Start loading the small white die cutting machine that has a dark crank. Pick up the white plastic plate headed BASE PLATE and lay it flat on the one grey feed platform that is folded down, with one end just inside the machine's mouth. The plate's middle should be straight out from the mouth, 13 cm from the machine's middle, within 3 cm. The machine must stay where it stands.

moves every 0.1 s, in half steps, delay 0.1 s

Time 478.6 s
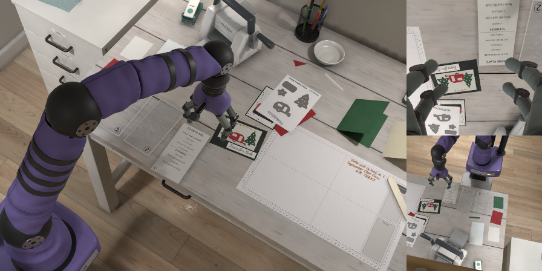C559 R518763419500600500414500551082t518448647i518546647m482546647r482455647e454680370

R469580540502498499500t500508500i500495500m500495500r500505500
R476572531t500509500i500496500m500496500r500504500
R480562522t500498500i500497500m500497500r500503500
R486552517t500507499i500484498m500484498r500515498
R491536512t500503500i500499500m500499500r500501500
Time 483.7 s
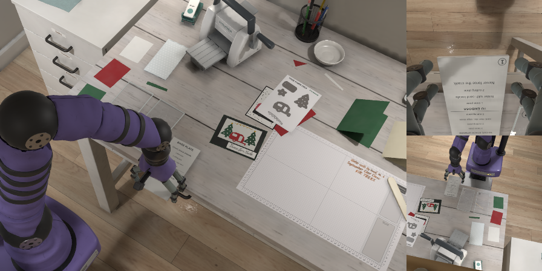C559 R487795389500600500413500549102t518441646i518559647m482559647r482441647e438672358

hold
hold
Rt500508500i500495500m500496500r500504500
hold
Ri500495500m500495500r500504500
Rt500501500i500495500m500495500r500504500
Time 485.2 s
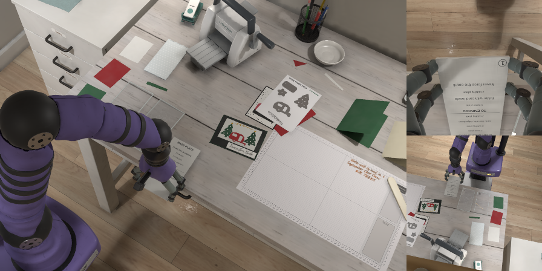C559 R487795389500600500413500549083t518449646i518548647m482548647r482449647e439672358

R500478504m500458491
R498464517t500530496
R496456534500502500500
R494456556500504500500
R493460575500506500500
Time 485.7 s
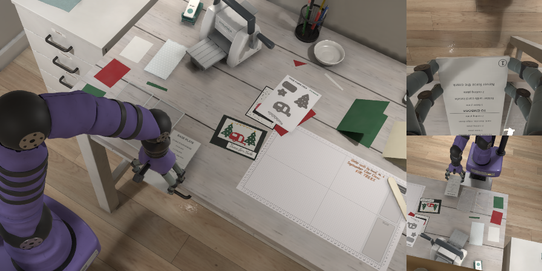C559 R486788393500600500413500550082t518450647i518548647m482548647r482450647e435671358

R492468586501508502500
R491474592501510502500
R491480592502512499500
R491486592502514499500
R493488595502514499500
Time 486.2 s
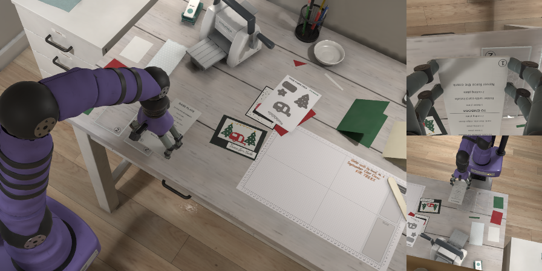C559 R484780417500600499418500557082t518450647i518548647m482548647r482450647e438673364

R493492595500512500500
R494494594500512500500
R494498594502514499500
R494500594502512499500
R498502592502512499500
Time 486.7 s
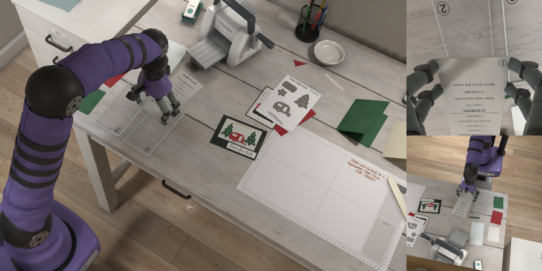C559 R482778443500600499426501567082t518450647i518548647m482548647r482450647e445679379

R500506589503510501500
R500508580503508501500
R503510564502506499500
R506512549502504499500
R507512535502502499500
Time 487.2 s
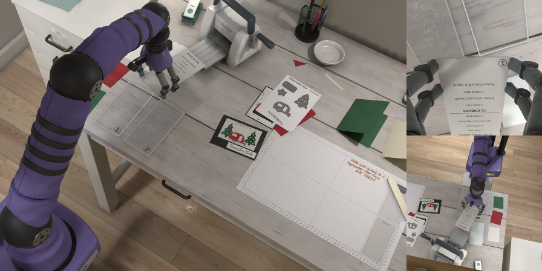C559 R482780466500600500432500574082t518450647i518548647m482548647r482450647e450690395

R506510519502502499500
R505506509
R504502503
hold
R500498500
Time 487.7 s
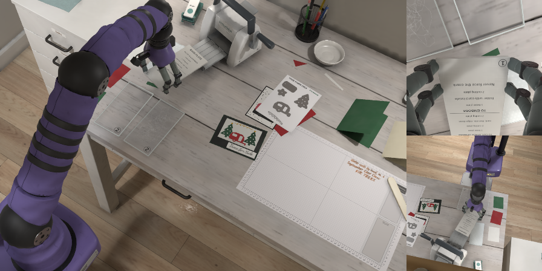C559 R484783471500600500433500575082t518450647i518548647m482548647r482450647e452694399

hold
R504498503
R509500509
R519504515
R528506521
R535506527
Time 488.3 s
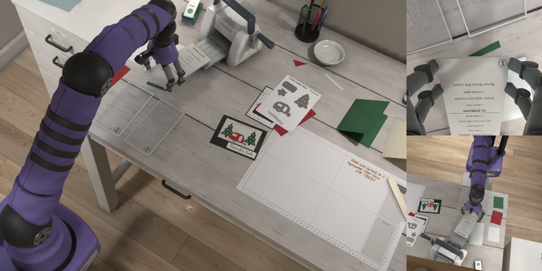C559 R487784474500600500433500575082t518450647i518548647m482548647r482450647e453696401

R537506530
R537506530
R534504529
R530502527
R527500524
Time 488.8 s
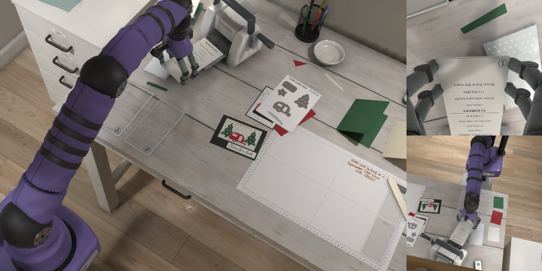C559 R497785482500600500433500575082t518450647i518548647m482548647r482450647e459707408

R522500520
R518500515
R514500513
R510500510
R506502506
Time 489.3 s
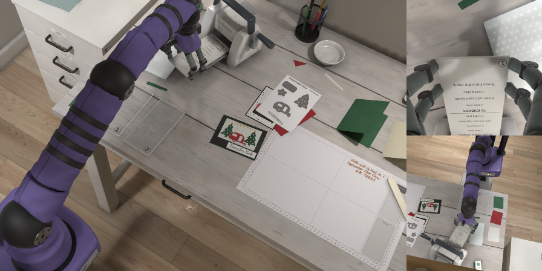C559 R502786487500600500433500575082t518450647i518548647m482548647r482450647e462716414

R504502503
R503502501
hold
R500500500
hold
hold
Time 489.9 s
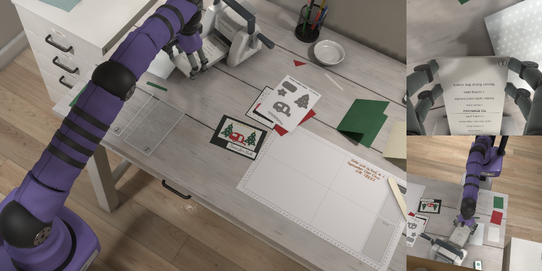C559 R503786487500600500433500575082t518450647i518548647m482548647r482450647e462718415

Rt500515500i500477498m500478498r500523499
Rt500501500i500500501m500500501r500500501
Rt500499500i500501500m500501500r500499500
Rt500499500i500501500m500501500r500499500
Rt500498500i500501500m500501500r500499500
Rt500498500i500502500m500502500r500498500
Rt500493500i500508500m500508500r500492500
Rt500495500r500493500
Rm500505500r500496500
Ri500502500r500501500
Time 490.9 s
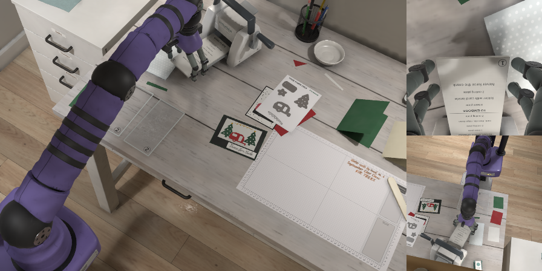C559 R503786488500600500433500575098t518442647i518556647m482556647r482441647e462718415

R500492500t500497500i500504500m500504500r500498500
R499480498t500496500i500505500m500505500r500496500
R495466496t500496500
R491452491
R487446489
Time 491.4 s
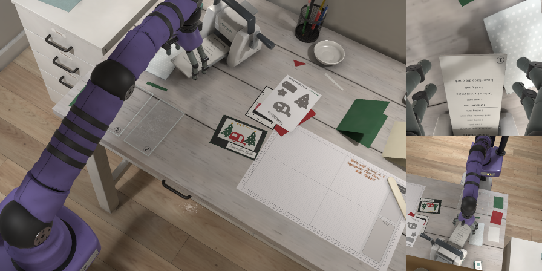C559 R502782487500600500433500575108t518438647i518562647m482562647r482438647e462717414

R481446483
R479452482
R481460483
R486472487
R490482490
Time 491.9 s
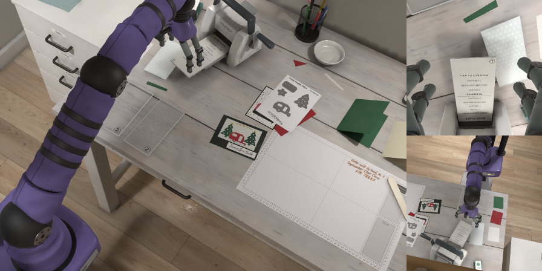C559 R498769483500600501433500575110t518437647i518563647m482562647r482437647e458707409

R493490495
hold
hold
hold
hold
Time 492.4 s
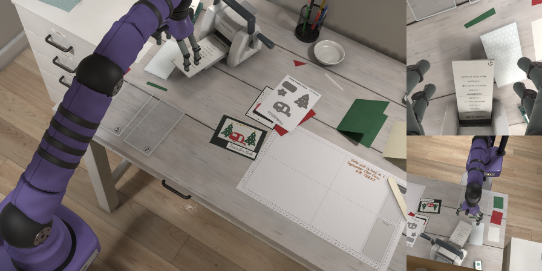C559 R496766482500600500433500575110t518437647i518563647m482562647r482437647e457705408

hold
hold
hold
hold
hold
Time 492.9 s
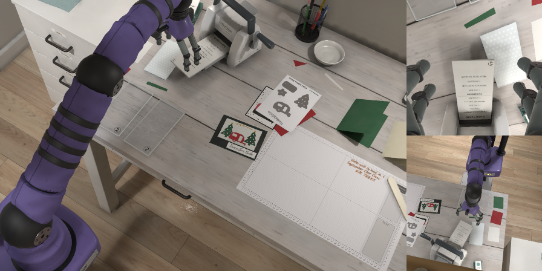C559 R496766482500600500433500575110t518437647i518563647m482562647r482437647e457705408

done
